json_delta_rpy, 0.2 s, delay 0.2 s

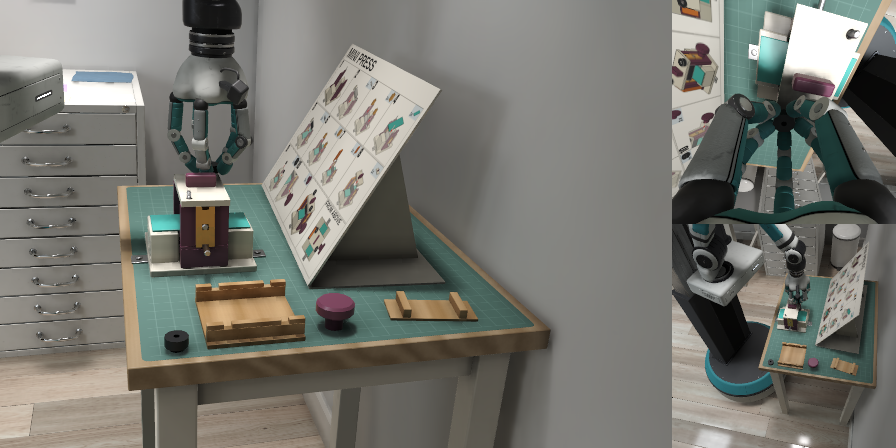R 406 112 124, 0 0 -100, -92 40 0, 24, tips 0 -20 146, 18 -7 147, 12 15 148, -12 17 147, -18 -5 148. Base. Camera 594 -854 411, -1 94 -35, 100 3 7

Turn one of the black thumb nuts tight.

{"arm": {"position": {"x": 0.1, "y": -0.3, "z": 0.4}, "rotation": {"roll": 0.0, "pitch": 0.0, "yaw": -22.9}, "grip": 0.03, "thumb": {"thumb_x": 0.0, "thumb_y": 3.3, "thumb_z": -2.0}, "index": {"index_x": -4.4, "index_y": 1.4, "index_z": -3.4}, "middle": {"middle_x": -2.9, "middle_y": -3.5, "middle_z": -3.2}, "ring": {"ring_x": 2.3, "ring_y": -3.6, "ring_z": -3.2}, "little": {"little_x": 4.7, "little_y": 1.6, "little_z": -3.7}}}
